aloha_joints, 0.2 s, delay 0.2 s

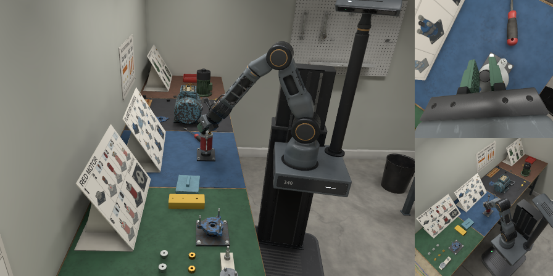R joints 99 21 125 -99 20 -57, -76 -457 152, -43 -52 -74, -77 64 0, 20. Torso joints 506. Base. Camera 1385 -215 840, -88 -13 -45, -17 99 4
[1.724, 0.359, 2.182, -1.726, 0.353, -0.986, 0.21, 0.506, 0.000, 0.000, 0.000]

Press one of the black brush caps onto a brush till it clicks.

[1.725, 0.359, 2.180, -1.722, 0.351, -0.990, 0.34, 0.506, 0.000, 0.000, 0.000]
